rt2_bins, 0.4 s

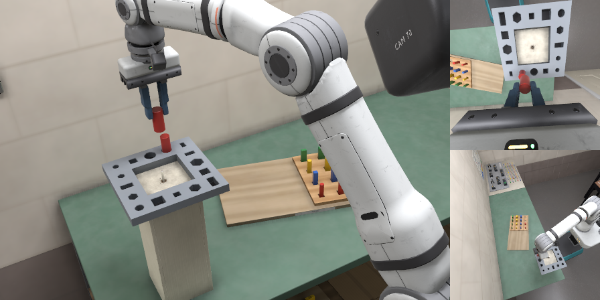R 657 128 1205, 1 0 -100, 10 99 0, 22. Camera -229 483 1738, 72 -41 -56, -54 -84 -7

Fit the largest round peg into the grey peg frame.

0 131 146 94 127 129 126 222
